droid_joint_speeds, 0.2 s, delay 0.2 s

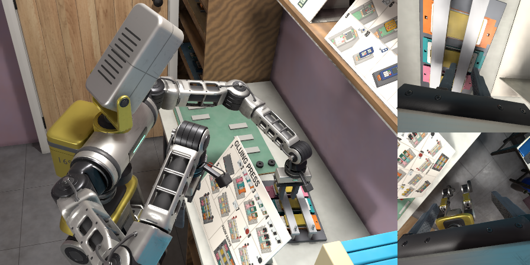R joints 107 41 -64 117 -59 115 -94, 307 -150 419, 0 0 -100, 0 -100 0, 110. L joints 78 38 -93 68 -95 77 -34, 541 264 84, 0 0 -100, -91 -42 0, 32. Torso joints 461. Base. Camera 492 -769 1211, -20 72 -66, 95 31 5

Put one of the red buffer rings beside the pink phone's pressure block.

[0.00, 0.00, 0.00, 0.00, 0.00, 0.00, 0.00, 0.00, 0.37, 0.44, 0.16, 0.54, 0.14, 0.46, 0.85, 0.70, 0.000, 0.000, 0.000, 0.00]
